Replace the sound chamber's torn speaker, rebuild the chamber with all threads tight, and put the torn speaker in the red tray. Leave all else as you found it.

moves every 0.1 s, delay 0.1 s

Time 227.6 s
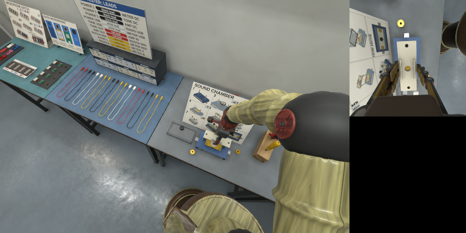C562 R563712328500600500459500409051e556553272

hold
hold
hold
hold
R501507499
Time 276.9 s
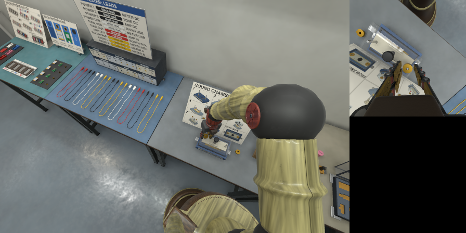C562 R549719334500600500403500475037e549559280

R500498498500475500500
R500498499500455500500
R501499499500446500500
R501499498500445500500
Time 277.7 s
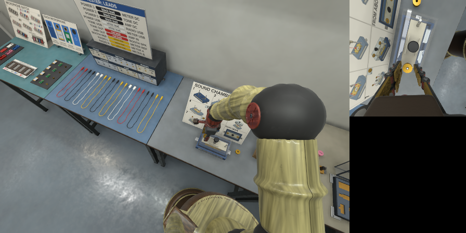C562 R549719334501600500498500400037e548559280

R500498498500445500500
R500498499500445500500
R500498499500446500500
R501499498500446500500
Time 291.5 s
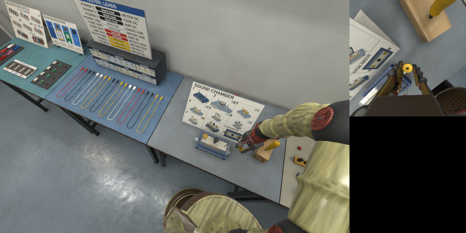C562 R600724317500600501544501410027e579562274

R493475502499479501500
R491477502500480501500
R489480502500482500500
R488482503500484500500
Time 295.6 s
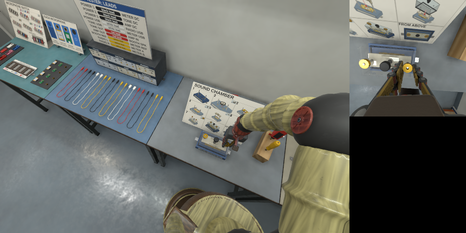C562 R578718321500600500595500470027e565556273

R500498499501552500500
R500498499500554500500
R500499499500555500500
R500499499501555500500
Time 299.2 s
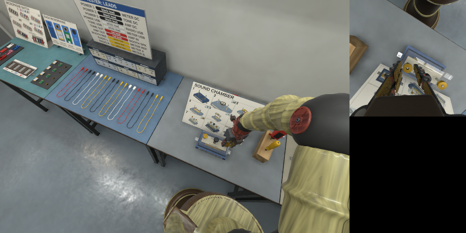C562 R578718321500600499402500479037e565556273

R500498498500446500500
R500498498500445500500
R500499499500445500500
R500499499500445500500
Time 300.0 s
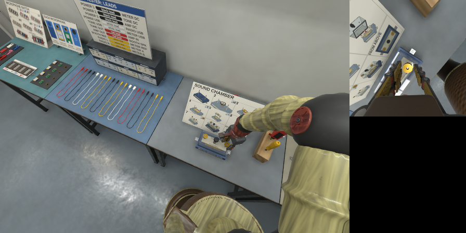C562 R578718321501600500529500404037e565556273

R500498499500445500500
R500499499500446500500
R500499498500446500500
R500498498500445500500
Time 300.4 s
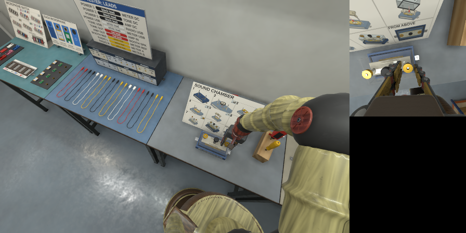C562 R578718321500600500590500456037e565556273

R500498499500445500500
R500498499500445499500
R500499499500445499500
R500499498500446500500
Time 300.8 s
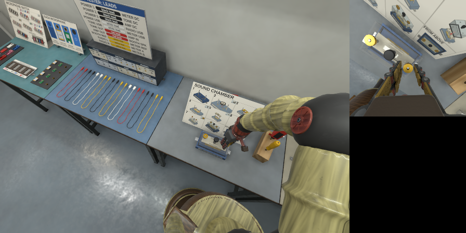C562 R578718321500600500593500537037e565556273

R500498498500446500500
R501498499500445500500
R500498499500445500500
R500499499500445500500
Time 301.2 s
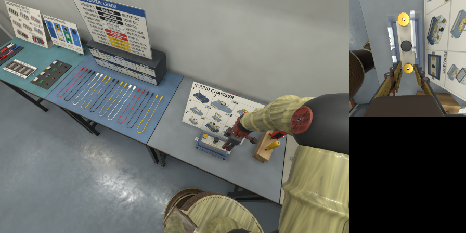C562 R578718321500600500535500594037e565556273

R500498499500445500500
R500498499500446500500
R500498499501446500500
R500499498501445500500
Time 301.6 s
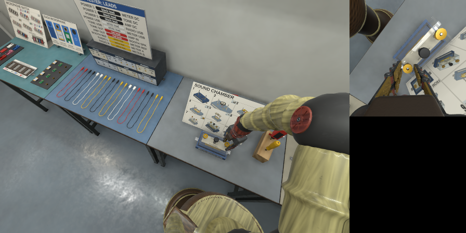C562 R578718321500600499455500589037e565556273

R500499498500449500500
R500498499500468500500
R500498499
hold
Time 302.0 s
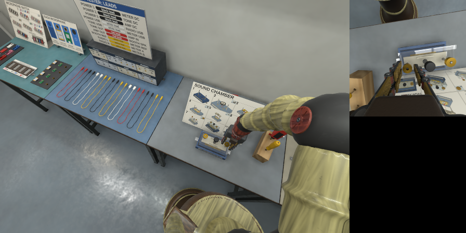C562 R578718321500600500413500549037e565556273

hold
R501498499500500500486
hold
hold
R500499498
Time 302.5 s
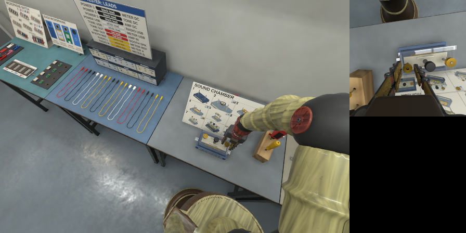C562 R578718321500600500413500549037e565556273

hold
hold
hold
R500499498500500500494
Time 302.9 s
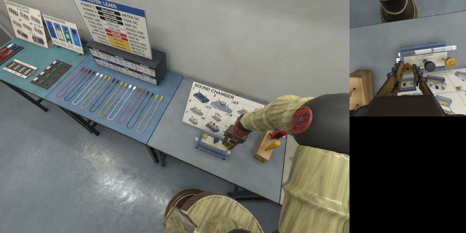C562 R578718321500600500413500549027e565556273

R500499498500504500500
R500499498500523500500
R500499498500544500500
R500499498500553500500
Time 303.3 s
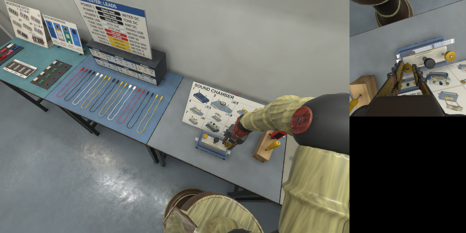C562 R578718321500600500427500568027e565556273

R500499498500554500500
R500499498500555500500
R500499497500555500500
R500499497500555500500
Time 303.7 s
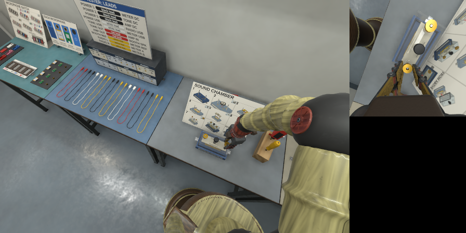C562 R578718321500600500500500600027e565556273

R500499497500555501500
R499499497500555501500
R499499497500555500500
R499499497500555500500
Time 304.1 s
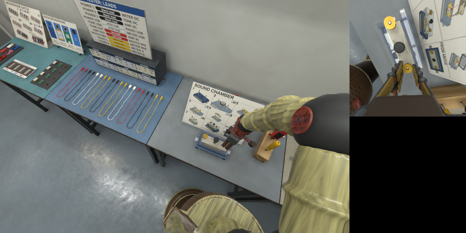C562 R578718321500600500574500568027e565556273

R499499497500555500500
R499499497500555500500
R499499497500555501500
R499499498500555501500
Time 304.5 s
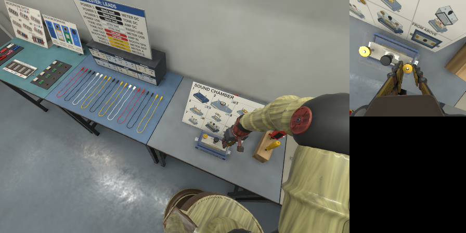C562 R578718321500600500600500491027e564556273

R499499498500555500500
R498499498500555500500
R498499498500555501500
R499499498501555501500
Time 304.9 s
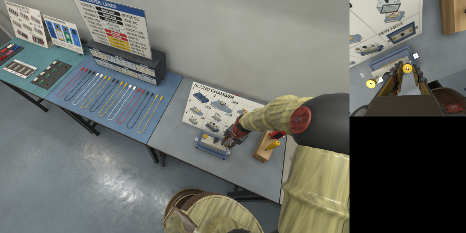C562 R578718321501600500561499421027e564556273

R499499498501555500500
R499498499500555500500
R499498499500555501500
R499498499501555501500
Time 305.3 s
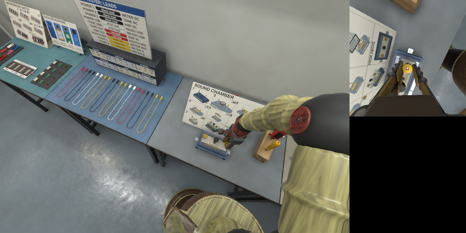C562 R578718321501600499483500401027e564556273

R499498499501555500500
R499498499501555500500
R500498499501555500500
R500498499501555500500
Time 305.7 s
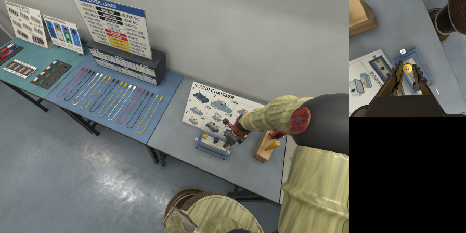C562 R578718321500600500416500446027e564556273

R500498499501551500500
R500498499500532500500
hold
hold
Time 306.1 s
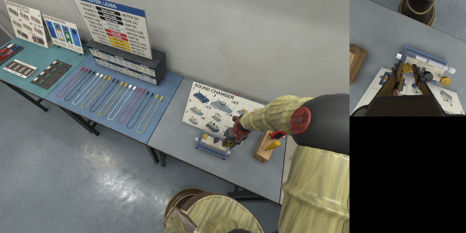C562 R578718321500600499400500503027e565556273

hold
R500498498500500500510
hold
hold
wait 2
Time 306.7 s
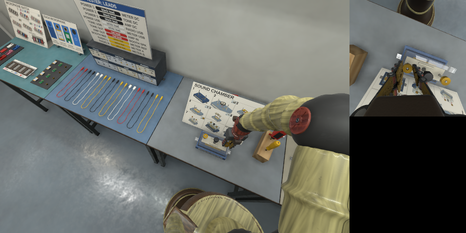C562 R578718321500600499400500503030e565556273

hold
R501499499501488500500
R501499499500466500500
R500498499500451500500
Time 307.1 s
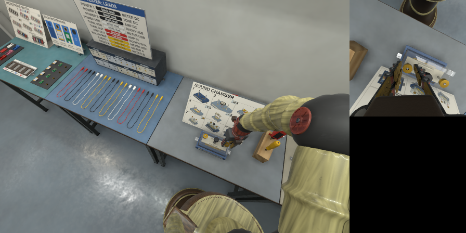C562 R578718321500600500401500488037e565556273

R500498500500446500500
R500498499500445500500
R500498498500445500500
R500499498500445500500
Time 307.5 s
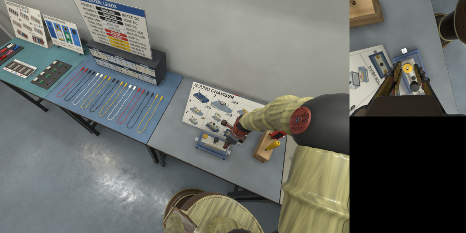C562 R578718321500600500440500420037e565556273

R500499498500446500500
R500498499500446500500
R501498499500445500500
R501498499500445500500
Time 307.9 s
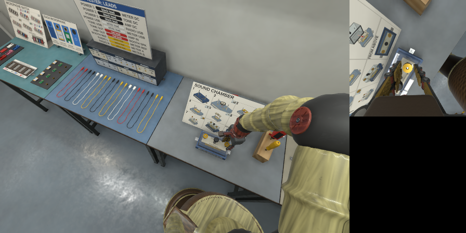C562 R578718321500600500518500402037e565556273

R500499498500446500500
R500499498500446500500
R500499499500445500500
R500498499500445500500
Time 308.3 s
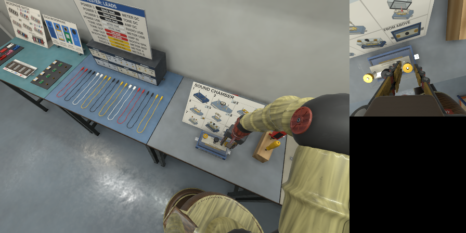C562 R578718321500600500585500447037e565556273

R500498499500446500500
R500498498500446499500
R500498498500445499500
R500498499500445500500
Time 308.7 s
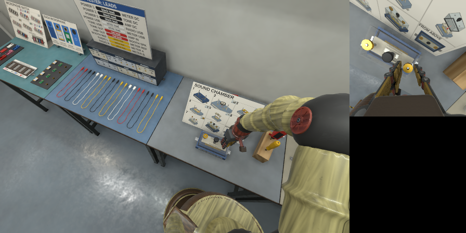C562 R578718321500600500596500527037e565556273

R500499499500446500500
R500499499500446500500
R500499499500445500500
R500498499500445500500
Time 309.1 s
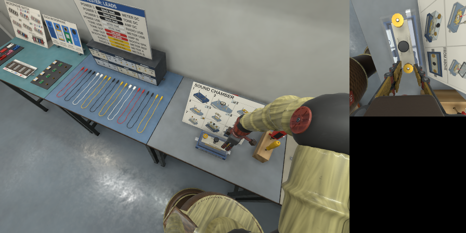C562 R578718321500600500546500589037e565556273

R500498498500446500500
R500498499500446500500
R500498499500445500500
R500498499501445500500
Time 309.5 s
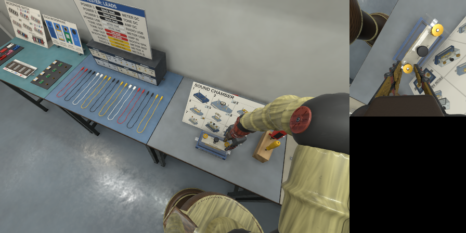C562 R578718321500600499466501594037e565556273

R500499498501446500500
R500499498500458500500
R500498498500480500500
R501498499500495500500
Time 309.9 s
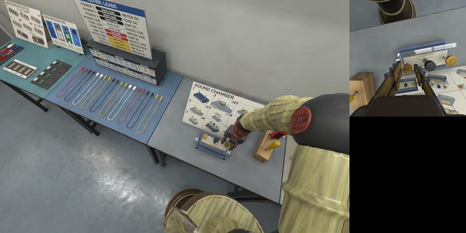C562 R578718321500600500414500551037e565556273

hold
hold
R500498499500501500486
hold
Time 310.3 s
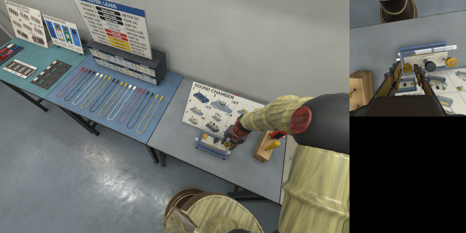C562 R578718321500600499413500550037e565556273

hold
R500499498
hold
hold
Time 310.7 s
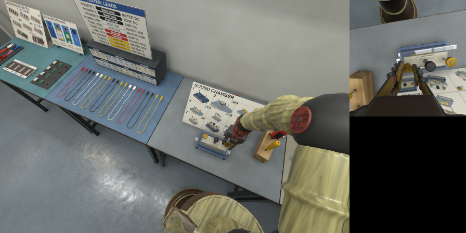C562 R578718321500600499414500550027e565556273

hold
R500499499500499500495
R500499499501512500500
R500499499501534500500
R500499499500550500500
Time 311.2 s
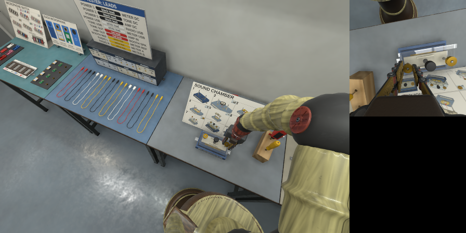C562 R578718321500600500417500556027e565556273

R500499499500554500500
R500499499500555500500
R500499498501555500500
R500499498501555500500
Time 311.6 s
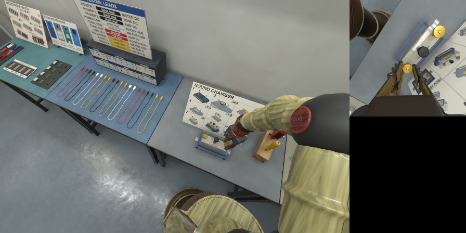C562 R578718321500600499481501598027e565556273

R500499498500554501500
R500499498500554501500
R500499498500555500500
R500499498500555500500
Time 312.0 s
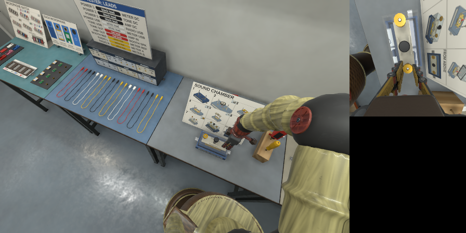C562 R578718321500600500559500581027e565556273

R500499497500555500500
R500499497500555500500
R500499497500555500500
R499499497500555500500
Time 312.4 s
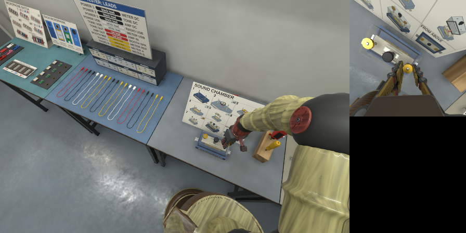C562 R578718321500600500599500511027e565556273

R499499497501554500500
R499499497500554500500
R499499497500555500500
R499498497500555501500
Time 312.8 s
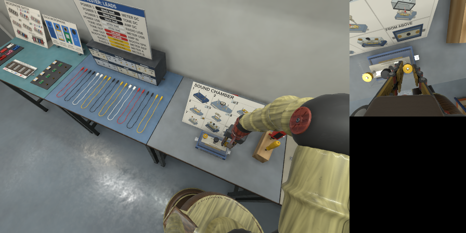C562 R578718321501600500575500434027e564556273

R499498498500555501500
R499499498500555501500
R498499498500554500500
R498499498500554500500
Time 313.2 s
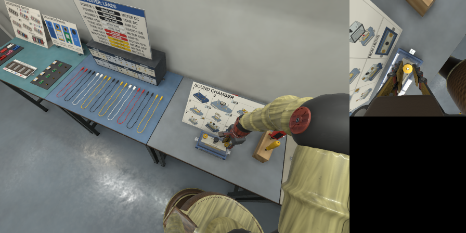C562 R578718321500600500502500400027e564556273

R499499498501555501500
R499499498501555501500
R499499499500555500500
R499498499500555500500
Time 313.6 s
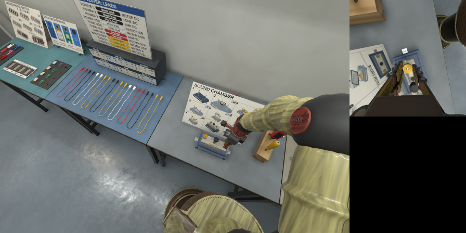C562 R578718321500600500428500431027e564556273

R499498499501555500500
R499498499501542500500
R500498499501520500500
hold
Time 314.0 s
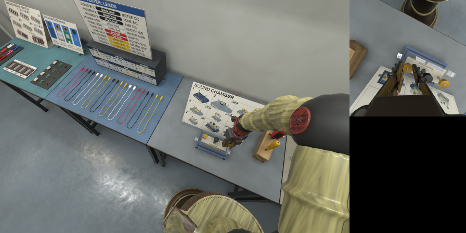C562 R578719321500600499400500499027e564556273

hold
R500498499500500500510
hold
hold
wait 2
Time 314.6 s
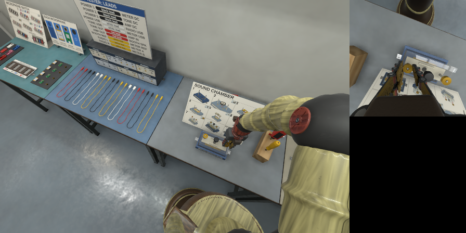C562 R578719321500600499400500504027e565556273

hold
hold
hold
R500499498500496500500
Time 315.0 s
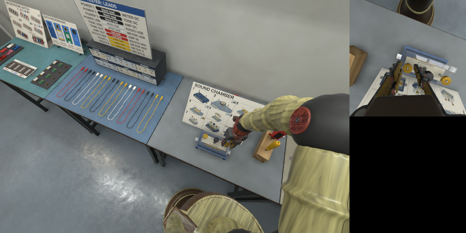C562 R578718321500600500400500504037e565556273

R500499498500477500500
R500498499500456500500
R500498499500447500500
R500498499500446500500
